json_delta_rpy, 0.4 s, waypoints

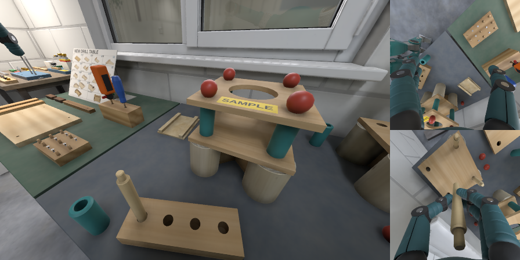R 399 -515 325, -1 0 -100, -51 86 1, 5, tips 0 -11 144, 12 11 146, -12 11 146. L 428 332 294, 0 0 -100, 94 34 0, 126, tips 0 75 146, 12 -74 147, -12 -74 147. Base. Head 0 34. Camera 196 0 304, 82 0 -57, 0 -100 0

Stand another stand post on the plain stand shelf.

{"right": {"position": {"x": 18.7, "y": -102.0, "z": -22.7}, "rotation": {"roll": -0.4, "pitch": -0.3, "yaw": -17.7}, "grip": 0.00, "thumb": {"thumb_x": 0.0, "thumb_y": 12.0, "thumb_z": -6.0}, "index": {"index_x": 0.0, "index_y": -11.0, "index_z": -5.0}, "middle": {"middle_x": 0.0, "middle_y": -11.0, "middle_z": -5.0}}, "left": {"position": {"x": 0.1, "y": 0.0, "z": 0.0}, "rotation": {"roll": -0.3, "pitch": 0.5, "yaw": 0.0}, "thumb": {"thumb_x": 0.0, "thumb_y": 0.3, "thumb_z": 0.4}, "index": {"index_x": 0.0, "index_y": 0.8, "index_z": 0.1}, "middle": {"middle_x": 0.0, "middle_y": 0.1, "middle_z": 0.1}}, "base": {"forward": 0.1, "left": 0.0, "turn_left": 0.0}}
